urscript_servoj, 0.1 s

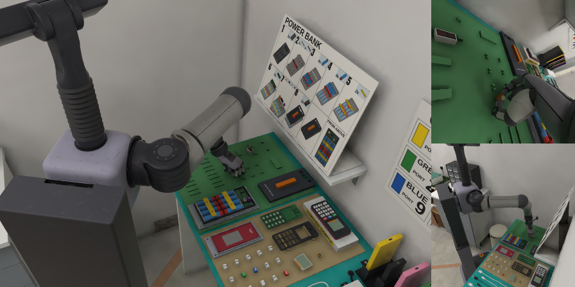R joints 96 29 30 85 90 69 -16, 446 -280 2, 0 0 -100, -33 -95 0, 3, tips 15 27 89, 16 48 91, 5 37 60, -8 33 54. Torso joints 842. Base. Camera -538 -363 1052, 73 11 -67, 15 -99 0
servoj([1.6840, 0.5101, 0.5173, 1.4920, 1.5671, 1.2049, -0.2727])
rq_move(245)
set_thumb([0.015, 0.027, 0.089])
set_index([0.016, 0.048, 0.091])
set_middle([0.005, 0.037, 0.060])
set_ring([-0.008, 0.033, 0.054])
set_torso([0.842])
set_base([0.000, 0.000, 0.0000])

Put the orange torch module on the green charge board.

servoj([1.7490, 0.5386, 0.5092, 1.5590, 1.5792, 1.2396, -0.2500])
rq_move(255)
set_thumb([0.015, 0.031, 0.089])
set_index([0.016, 0.044, 0.090])
set_middle([0.005, 0.037, 0.057])
set_ring([-0.008, 0.033, 0.052])
set_base([0.000, 0.000, 0.0003])
